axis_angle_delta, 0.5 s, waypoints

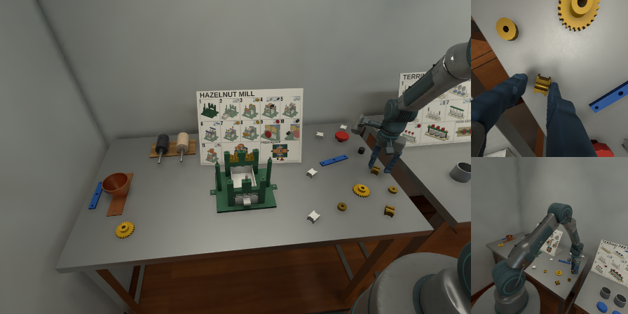R 570 -127 31, 0 0 -100, 64 77 0, 40. Base. Camera -81 459 713, 74 -5 -67, -8 -100 -2

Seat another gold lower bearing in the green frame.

position: -0.1 0.0 -1.9; rotation: -0.17 -0.94 0.29 0.1
base: 0.0 0.0 0.0
